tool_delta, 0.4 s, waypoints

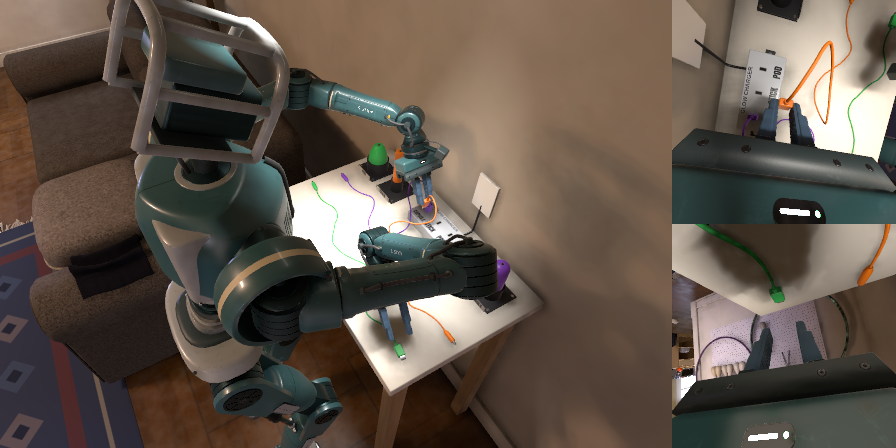R 122 925 483, 25 65 -72, 95 0 32, 34. L 213 850 824, 22 89 -40, -88 1 -48, 17. Base. Camera 995, -2 75 66, 100 2 0

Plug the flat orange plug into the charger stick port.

R503498504500500500500 L486493551501527500484 B500500500
